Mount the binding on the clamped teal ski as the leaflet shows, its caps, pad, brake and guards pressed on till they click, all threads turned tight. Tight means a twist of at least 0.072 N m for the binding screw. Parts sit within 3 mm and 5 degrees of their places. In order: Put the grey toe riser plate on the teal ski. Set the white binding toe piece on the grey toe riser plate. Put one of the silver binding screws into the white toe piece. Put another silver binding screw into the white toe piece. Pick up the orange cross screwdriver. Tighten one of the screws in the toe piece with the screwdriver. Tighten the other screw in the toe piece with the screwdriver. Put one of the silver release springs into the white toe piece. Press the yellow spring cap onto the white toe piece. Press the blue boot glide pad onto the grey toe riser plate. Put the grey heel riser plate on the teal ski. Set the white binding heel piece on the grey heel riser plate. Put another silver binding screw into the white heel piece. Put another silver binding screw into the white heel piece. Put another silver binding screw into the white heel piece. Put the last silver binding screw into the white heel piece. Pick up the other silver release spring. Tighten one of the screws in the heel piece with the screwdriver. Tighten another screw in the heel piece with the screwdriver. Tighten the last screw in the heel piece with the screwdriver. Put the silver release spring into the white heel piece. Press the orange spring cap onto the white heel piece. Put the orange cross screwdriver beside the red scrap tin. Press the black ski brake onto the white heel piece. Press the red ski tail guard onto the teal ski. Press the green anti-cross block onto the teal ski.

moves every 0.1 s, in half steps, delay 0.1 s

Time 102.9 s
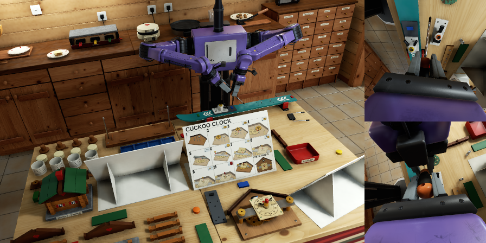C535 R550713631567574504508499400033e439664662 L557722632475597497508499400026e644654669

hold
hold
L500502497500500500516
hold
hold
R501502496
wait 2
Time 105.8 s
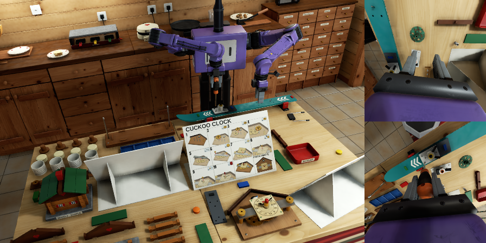C535 R534711638501600502600499499033e455645660 L590720610500600501507501400042e644654669

hold
hold
hold
R502506497500500497500
R501508496
R502512494502502497500
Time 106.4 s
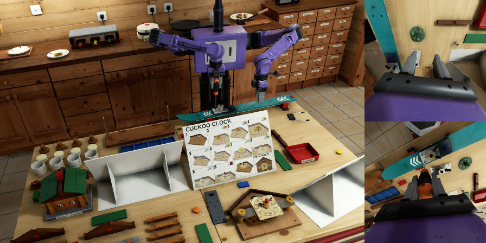C535 R534712637501600500600499503033e455645660 L590720610500600500507500400042e644654669

R502512494502502497500
R501514496
R501514496
R501516498
R501516498
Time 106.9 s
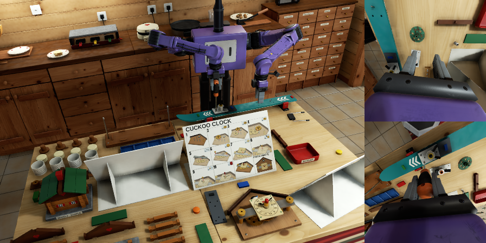C535 R534715637503600501600497502033e454647660 L590720610500600500507500400042e644654669

R501516498
R500502497
R501502496
hold
hold
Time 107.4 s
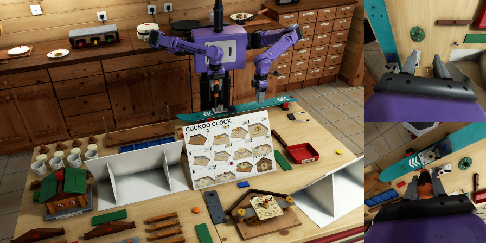C535 R534715637503600501600497502033e454647660 L590721610500600500507500400042e644654669

hold
hold
R501506496500548500500
R499510494501596498500
R498512496501634498500
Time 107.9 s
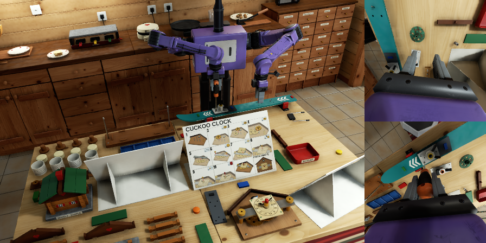C535 R534715637503600501598497480033e454647659 L590720610500600500507500400042e644654669

R498512496500648500500
R500512497500652500500
R500512497500648500500
R500512497500622500500
R500512497500590500500
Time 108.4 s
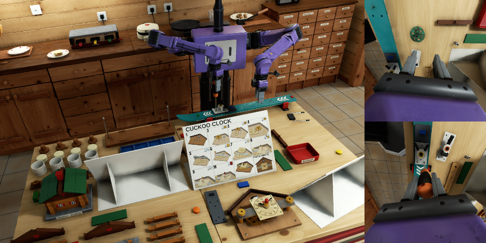C535 R533715637503600498542497409033e454647660 L590720610500600500507500400042e644654669

R501512496500566500500
R501512496500556500500
R501512496500552500500
R501512496498556499500
R500512497498584499500
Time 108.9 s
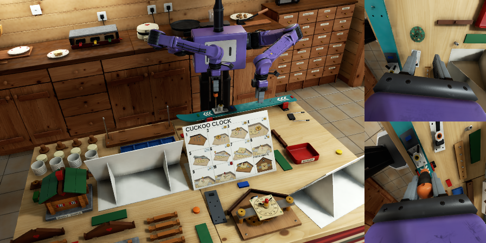C535 R533715637501600497492497400033e454647660 L590720610500600500507500400042e644654669

R500512497500614500500
R501512496500638500500
R501512496500650500500
R502512497500654500500
R502512497500648500500
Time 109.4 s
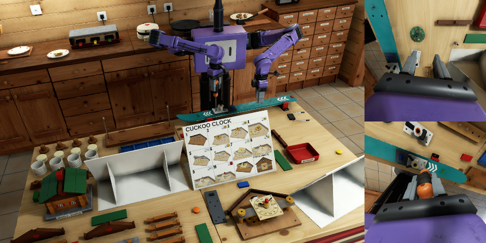C535 R533715638499600497415498447033e455646660 L590720610500600500507500400042e644654669

R502512497500620500500
R501512496500590500500
R501512496500568500500
R501512496500556500500
R501512496500552500500
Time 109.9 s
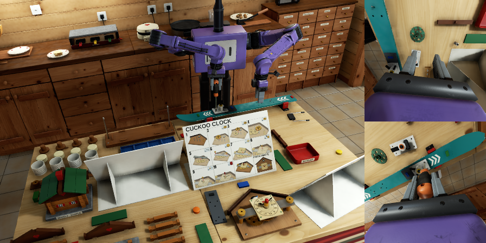C535 R533715638498600498400498507033e456646659 L590720610500600500507500400042e644654669

R501512496500556500500
R501512496500584500500
R502512494500616500500
R502512494500638500500
R502512494502648501500
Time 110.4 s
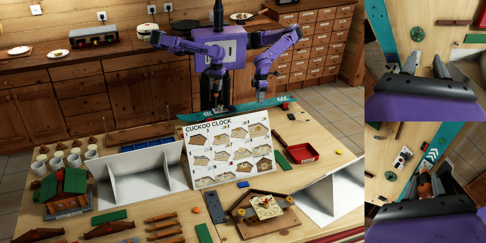C535 R534715638498600500421498561033e456647659 L590720610500600500507500400042e644654669

R502512494502652501500
R502512494502646501500
R502512494500606500500
R501512496500560500500
hold
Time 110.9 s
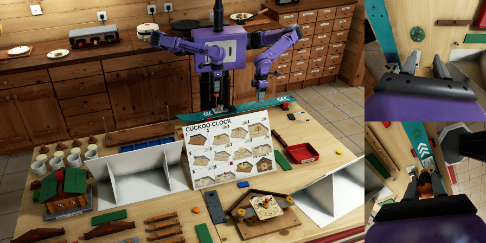C535 R534715638499600502502498600033e456648658 L590720610500600500507500400042e644654669

hold
hold
hold
R499500494501494498500
R501492496502480501500
R500490497500440500500
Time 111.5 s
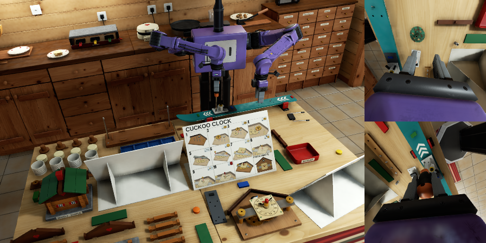C535 R534715638499600502508498600033e456648658 L590720610500600500507500400042e644654669

R501492498500400500500
R500498500500368500500
R498500499500356500500
R497502498500352500500
R498502496500350500500
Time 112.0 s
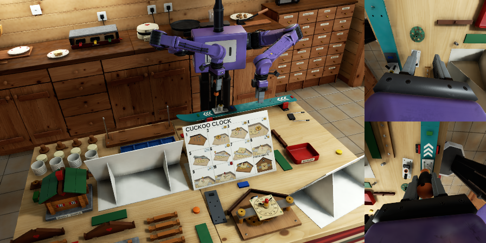C535 R534714638497600501444498583033e457647659 L590720610500600500507500400042e644654669

R498502496500350500500
R500502497500348500500
R500502497500348500500
R498502496498348499500
R499502494498350499500
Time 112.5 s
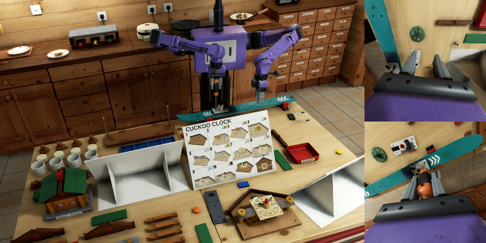C535 R533714638498600498401498490033e456646659 L590720610500600500507500400042e644654669

R499502494500350500500
R501502496500350500500
R501502496500348500500
R501502496500348500500
R501502496500348500500
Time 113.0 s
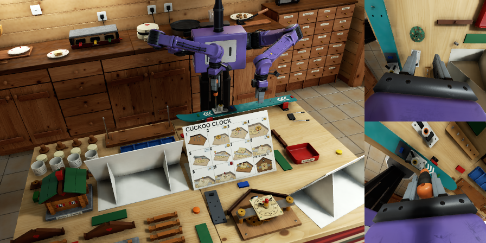C535 R533714637501600497462497407033e454646660 L590720610500600500507500400042e644654669

R502502494500348500500
R504502495500348500500
R504502495500350500500
R505502496500350500500
R504502498500350500500
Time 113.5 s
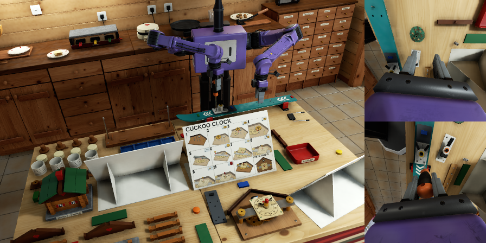C535 R533714637503600499564497423033e453647660 L590720610500600500507500400042e644654669

R504502498500356500500
R502502497500396500500
R502502497500442500500
hold
hold
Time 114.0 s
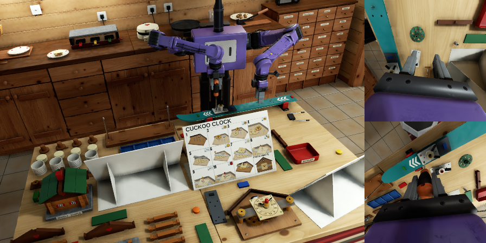C535 R534714637503600502600497499033e454647659 L590720610500600500507500400042e644654669

hold
hold
R500504497
R498508499
R498514499
R498516499500508500500
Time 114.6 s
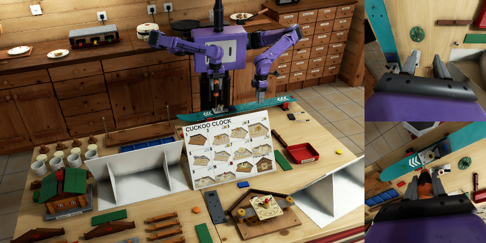C535 R534714637503600502600497502033e454647659 L590720610500600500507500400042e644654669

R500514497500548500500
R500508497502596501500
R500508497502632501500
R500508497503650500500
R500508497503656500500
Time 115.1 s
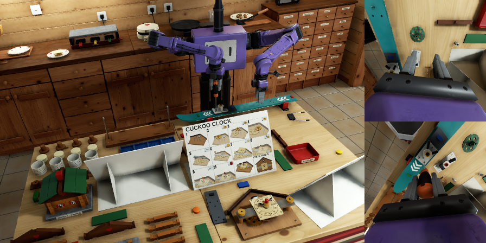C535 R533715637503600500587497451033e454648659 L590720610500600500507500400042e644654669

R500506497501658498500
R498506499500658500500
R498506499500656500500
R500506500500656500500
R501506498500658500500
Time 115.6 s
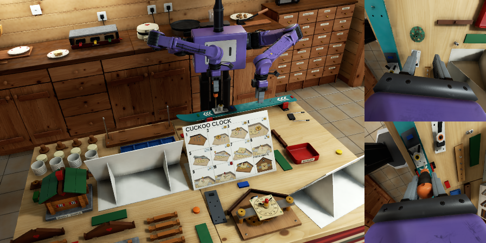C535 R533716637502600497494498400033e453648660 L590720610500600500507500400042e644654669

R501506498500658500500
R501506498500658500500
R501506498500658500500
R502506497502658501500
R502506497502658501500
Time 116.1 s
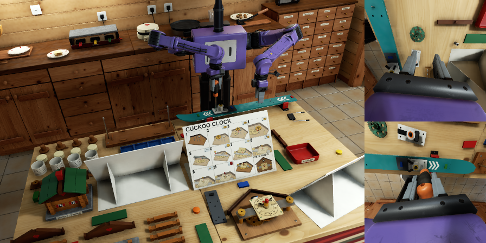C535 R533716638499600497408498462033e454647659 L590720610500600500507500400042e644654669

R502506497502656501500
R502506497500656500500
R502506497500658500500
R504506495502658501500
R504506495502658501500
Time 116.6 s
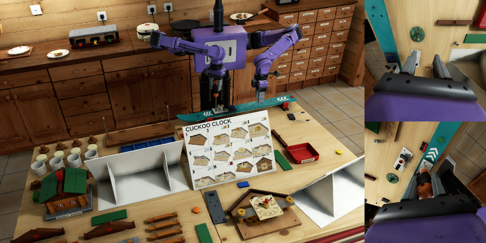C535 R534716638498600500425498566033e456648658 L590720610500600500507500400042e644654669

R504502495502658501500
R502498494502648501500
R501492496502606501500
R501488496500550500500
R501490498500472500500
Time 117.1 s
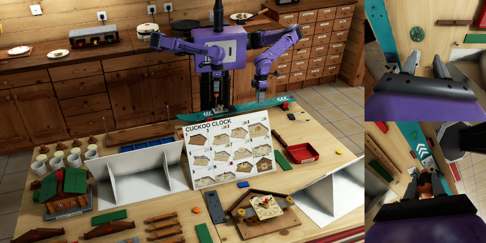C535 R534715638499600503513497599033e456649658 L590721610500600501507501400042e644654669

R501496498500408500500
R500500500500368500500
R498502499500350500500
R498500499500346500500
R498500499500344500500
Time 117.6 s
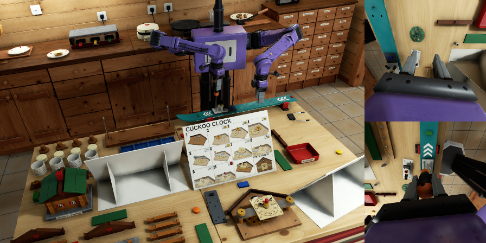C535 R534714638497600501446498584033e456648658 L590720610500600500507500400042e644654669

R500502497498344499500
R500502497498344499500
R498502496500344500500
R498502496500344500500
R499502494500344500500
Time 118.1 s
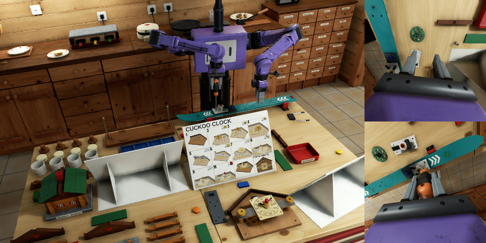C535 R533714638498600498401498488033e455647659 L590720610500600500507500400042e644654669

R499502494500344500500
R499502494500344500500
R501502496500344500500
R501502496501344498500
R502502494501344498500
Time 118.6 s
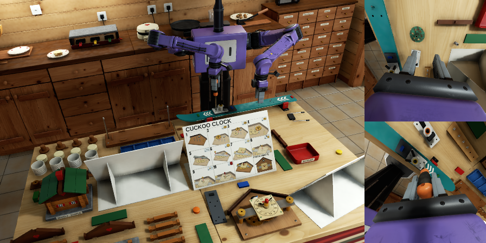C535 R533714637501600497467498406033e454647660 L590720610500600500507500400042e644654669

R502502494501344498500
R504502495498344499500
R504502495498344499500
R504502495500344500500
R502502497500344500500
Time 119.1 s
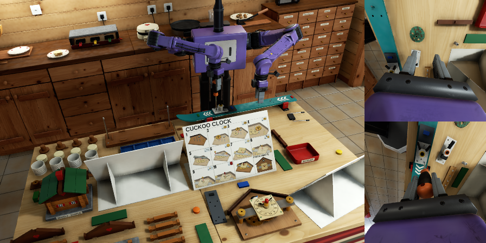C535 R533714637504600500570497429033e453648660 L590720610500600500507500400042e644654669

R504502498500352500500
R504502498500394500500
R501502498500440500500
R501502498
hold
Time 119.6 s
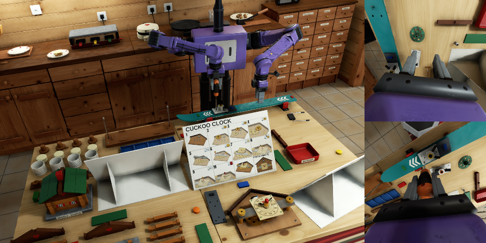C535 R534714637503600502600497501033e454648659 L590720610500600500507500400042e644654669

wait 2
R500504497
R500508497
R500514497
R500518497500508500500
R500514497500550500500
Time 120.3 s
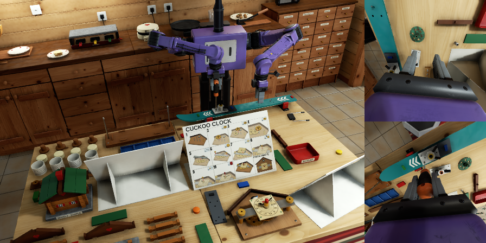C535 R534715637503600502600497502033e454648659 L590720610500600500507500400042e644654669

R501508496502596501500
R500506497502632501500
R500506497502648501500
R498506499500654500500
R498506499500656500500
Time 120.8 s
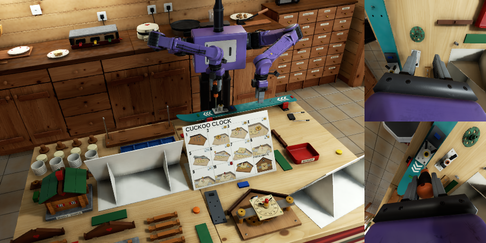C535 R533716637503600500581498442033e454648659 L590720610500600500507500400042e644654669

R498506499500658500500
R500506497501658498500
R501506498500658500500
R501506498500656500500
R501506498500656500500
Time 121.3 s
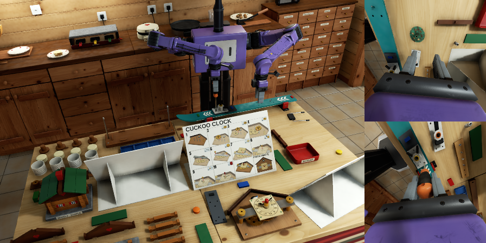C535 R533716637502600498483498402033e453648659 L590720610500600500507500400042e644654669

R501506498500656500500
R501506498500656500500
R504506498500656500500
R504504498500658500500
R504504498500658500500
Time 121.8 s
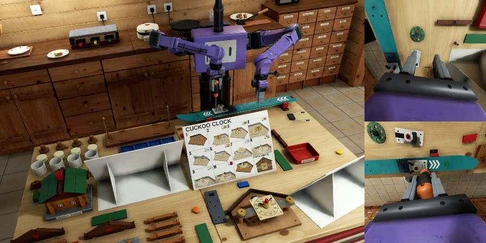C535 R533716638499600498404498472033e455648659 L590720610500600500507500400042e644654669

R504504495500658500500
R504504495502656501500
R504504495502656501500
R504504495502656501500
R504502495500656500500
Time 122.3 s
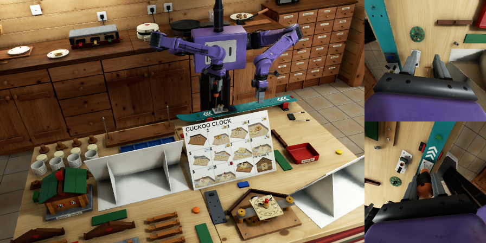C535 R534716638497600500433498575033e456649658 L590720610500600500507500400042e644654669

R501498496500648500500
R501492496500606500500
R501486496502550501500
R501490498500472500500
R501494498500408500500
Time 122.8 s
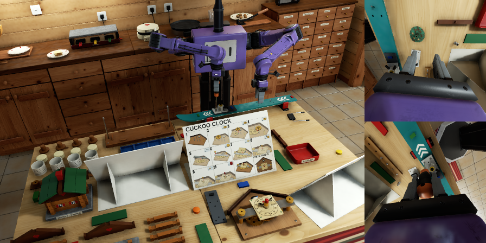C535 R534715638499600502515498599033e456649657 L590720610500600500507500400042e644654669

R500500500500368500500
R498502499500352500500
R498502499500346500500
R500502497500344500500
R500502497500344500500
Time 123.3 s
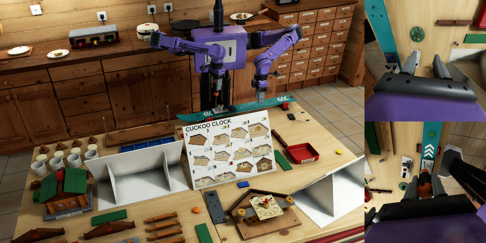C535 R534714638497600500437498578033e456648658 L590720610500600500507500400042e644654669

R498502496500344500500
R498502496500344500500
R498502496501344498500
R498502496501344498500
R499502494501344498500
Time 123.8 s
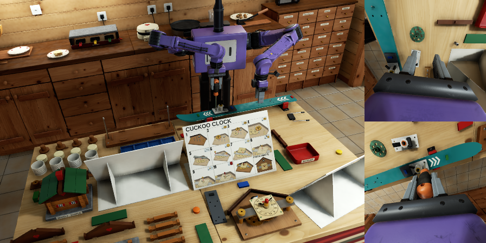C535 R533714638498600497403498477033e455647659 L590720610500600500507500400042e644654669

R501502496498344499500
R501502496498344499500
R501502496500344500500
R502500494500344500500
R502500494500344500500
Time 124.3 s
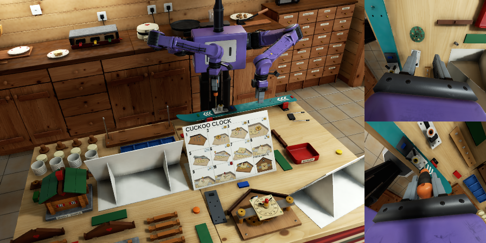C535 R533714637502600497478498403033e453648660 L590720610500600500507500400042e644654669

R504502495500344500500
R502502497500344500500
R502502497500344500500
R502502497501344498500
R505502496500352500500
